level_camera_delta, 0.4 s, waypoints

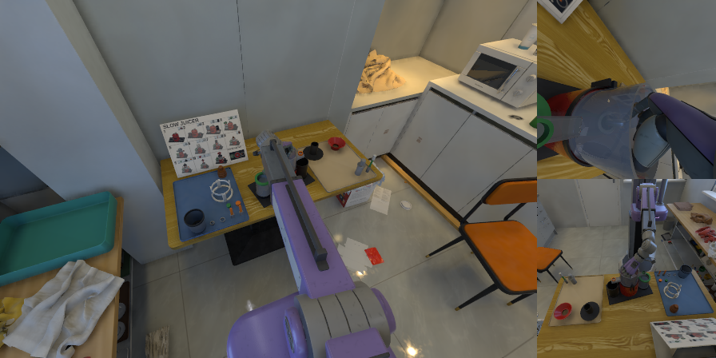R 95 755 779, 48 86 -18, 19 9 98, 16, tips 3 25 120, 21 75 122, 6 37 87, -9 31 78, -18 32 70. Base. Head -20 49. Camera 1672, 0 75 66, 100 0 0

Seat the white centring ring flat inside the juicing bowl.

R496497496497513505501t500501500i500502500m500500500r500500499l501500500 B500500500
